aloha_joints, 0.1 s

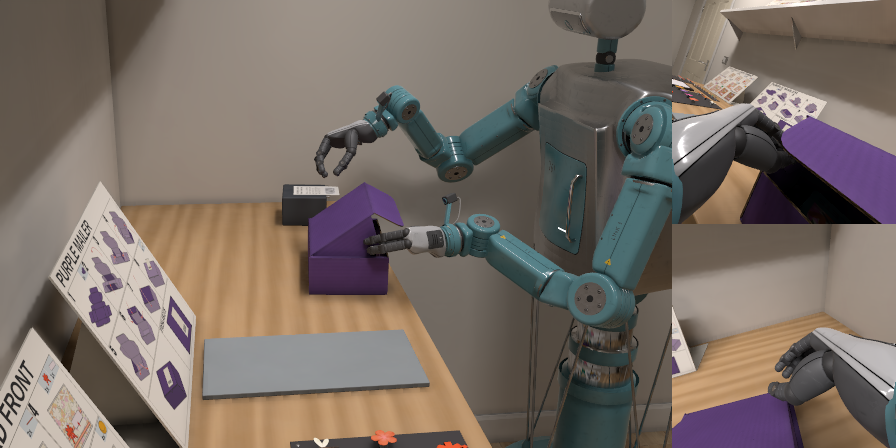R joints 47 31 -25 116 27 -82 91, 597 -172 195, 38 63 -68, 82 -57 -7, 18, tips 15 30 124, 21 63 126, 4 63 125. L joints 26 13 -57 106 -61 -74 142, 544 58 105, 88 -38 -26, -45 -84 -29, 0, tips 16 -40 124, 21 -56 126, 4 -51 124. Torso joints 274. Base. Camera 826 1451 627, -14 -94 -32, -99 14 2
[0.454, 0.231, -0.994, 1.858, -1.069, -1.284, 2.474, 0.00, 0.016, -0.040, 0.124, 0.021, -0.056, 0.126, 0.004, -0.051, 0.124, 0.814, 0.546, -0.436, 2.020, 0.478, -1.431, 1.580, 0.19, 0.015, 0.030, 0.124, 0.021, 0.063, 0.126, 0.004, 0.063, 0.125, 0.274, 0.000, 0.000, 0.000]

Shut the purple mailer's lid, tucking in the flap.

[0.453, 0.235, -0.995, 1.859, -1.065, -1.281, 2.472, 0.00, 0.013, -0.054, 0.119, 0.020, -0.041, 0.120, 0.004, -0.050, 0.123, 0.886, 0.507, -0.470, 1.890, 0.613, -1.395, 1.446, 0.18, 0.015, 0.030, 0.124, 0.021, 0.062, 0.125, 0.004, 0.063, 0.125, 0.274, 0.000, 0.000, 0.000]
